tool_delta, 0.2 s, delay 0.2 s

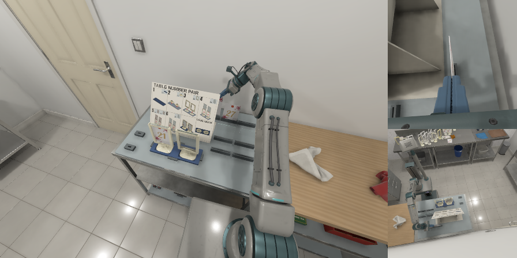R 165 524 732, -58 79 18, 30 0 95, 0. Base. Camera 746, 0 75 66, 100 0 0

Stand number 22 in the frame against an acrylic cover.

R496468425500500500503 B500500500
